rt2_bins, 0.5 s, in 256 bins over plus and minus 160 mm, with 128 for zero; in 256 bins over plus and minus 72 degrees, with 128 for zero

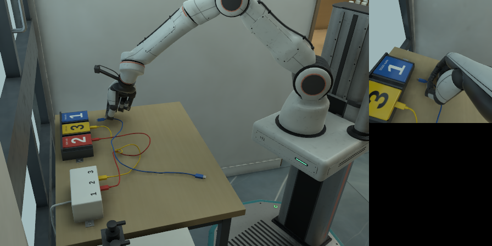R 501 -574 20, 39 6 -92, -44 -86 -24, 0, tips 25 57 155, 26 74 158, 9 62 98, -14 58 88, -31 56 79. Base. Camera 1056 572 773, -55 -66 -52, -78 62 4

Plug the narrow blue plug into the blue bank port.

0 125 131 114 134 125 128 255 128 128 128 128 128 128 128 128 128 128 128 129 128 128 128 128 128 128
